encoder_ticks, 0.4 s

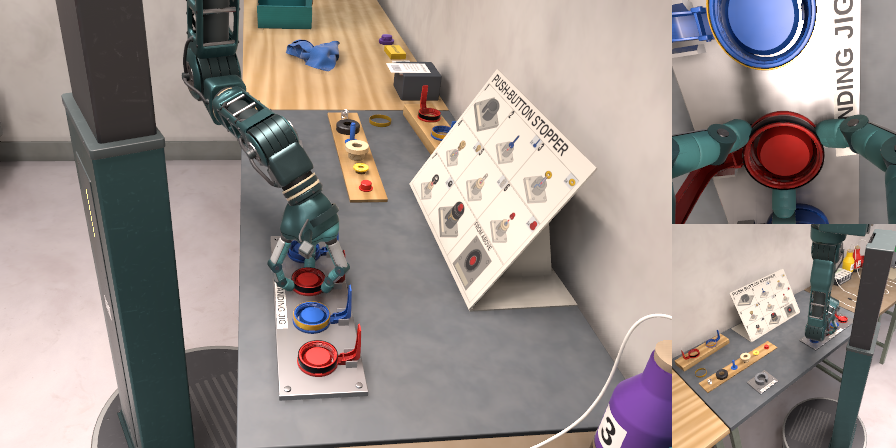R joints 90 -18 111 22 -59 145, 115 -255 825, 0 -1 -100, -49 87 -1, 51, tips 0 -35 150, 29 17 150, -29 17 151. Torso joints 774. Base. Camera -290 -1005 1486, 43 72 -54, 87 -49 5
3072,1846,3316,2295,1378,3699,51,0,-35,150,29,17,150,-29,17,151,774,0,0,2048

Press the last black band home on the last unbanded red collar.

3074,1845,3321,2296,1368,3697,55,0,-36,150,31,17,151,-31,17,151,774,0,0,2048
